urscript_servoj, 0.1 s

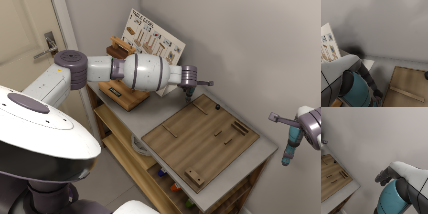R joints 9 110 12 127 81 -54 50, 576 -388 421, 0 0 -100, 100 0 0, 119, tips 21 -14 152, 30 130 154, 6 130 155. L joints 92 24 -93 77 44 -78 94, 855 79 90, -4 -3 -100, -85 -52 5, 7, tips 22 -39 153, 24 -76 155, 9 -56 79. Torso joints 521. Base. Camera -27 -307 1129, 55 34 -76, 52 -86 0
servoj([0.1657, 1.9270, 0.2096, 2.2143, 1.4143, -0.9447, 0.8711]) # right
rq_move(0) # right
set_thumb([0.021, -0.014, 0.152]) # right
set_index([0.030, 0.130, 0.154]) # right
set_middle([0.006, 0.130, 0.155]) # right
servoj([1.6101, 0.4225, -1.6292, 1.3502, 0.7648, -1.3567, 1.6376]) # left
rq_move(241) # left
set_thumb([0.022, -0.039, 0.153]) # left
set_index([0.024, -0.076, 0.155]) # left
set_middle([0.009, -0.056, 0.079]) # left
set_torso([0.521])
set_base([0.000, 0.000, 0.0000])

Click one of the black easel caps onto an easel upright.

servoj([0.1597, 1.9300, 0.2110, 2.2146, 1.4119, -0.9425, 0.8744]) # right
servoj([1.6550, 0.5199, -1.6148, 1.4438, 0.8210, -1.3308, 1.5076]) # left
rq_move(255) # left
set_thumb([0.023, -0.049, 0.151]) # left
set_index([0.025, -0.067, 0.153]) # left
set_base([0.000, 0.000, -0.0001])
